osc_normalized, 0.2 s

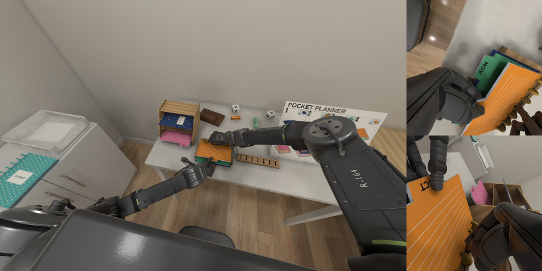R 562 46 858, 34 15 -93, 1 99 16, 0, tips 18 37 68, 15 41 105, 5 36 63, -8 34 55, -19 32 50. L 461 44 861, 92 -37 -16, 15 -5 99, 0, tips 13 -32 104, 20 -44 104, 7 -43 105, -9 -36 47, -18 -35 43. Base. Camera 128 16 1467, 61 13 -78, 20 -98 0

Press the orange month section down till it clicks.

[0.000, 0.002, -0.029, 0.000, 0.000, 0.000, 1.00, 0.000, 0.000, 0.000, 0.000, 0.000, 0.000, 0.000, 0.000, 0.000, 0.000, 0.000, 0.000, 0.000, 0.000, 0.000, 0.000, 0.000, 0.000, 0.000, 0.000, 0.000, 1.00, -0.007, 0.056, 0.031, 0.004, -0.020, 0.010, 0.003, -0.019, 0.009, 0.000, 0.000, 0.000, 0.000, 0.000, 0.000, 0.000, 0.000, 0.000]
